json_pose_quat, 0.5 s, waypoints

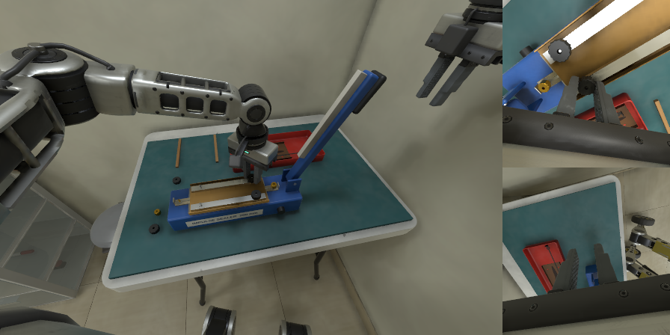R 532 -284 324, 0 0 -100, -94 -34 0, 24. L 448 63 109, 0 0 -100, 44 90 0, 23. Base. Head 9 47. Camera 119 13 499, 67 11 -73, 16 -99 0
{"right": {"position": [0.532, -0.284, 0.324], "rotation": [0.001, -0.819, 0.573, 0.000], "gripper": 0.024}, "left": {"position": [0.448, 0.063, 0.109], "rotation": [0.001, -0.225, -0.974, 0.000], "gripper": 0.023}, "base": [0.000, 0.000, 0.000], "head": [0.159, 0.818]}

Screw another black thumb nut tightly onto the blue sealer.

{"left": {"position": [0.448, 0.063, 0.110], "gripper": 0.037}, "head": [0.157, 0.816]}
